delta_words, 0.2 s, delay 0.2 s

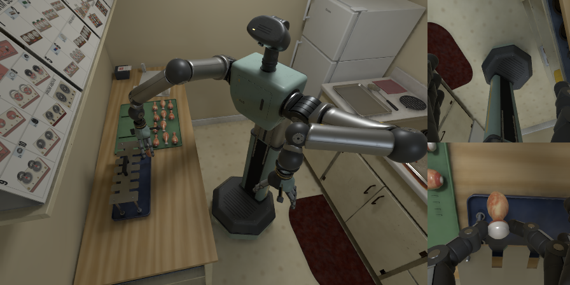R -361 937 836, 1 100 -1, 29 -1 -96, 18, tips 0 -19 144, 23 78 145, 0 17 146, -23 79 145. L 247 775 436, 0 100 0, -94 0 33, 126, tips 0 76 145, 23 -74 147, 0 -74 147, -23 -74 147. Base. Camera 1106, 1 74 68, 100 -1 0

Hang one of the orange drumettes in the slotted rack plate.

R left 45 up 4 near 8 tipnear 1 tipleft 1 close 15t500507498i500500500m500489496r500501500 L left 1 tipaway 0 B500500500
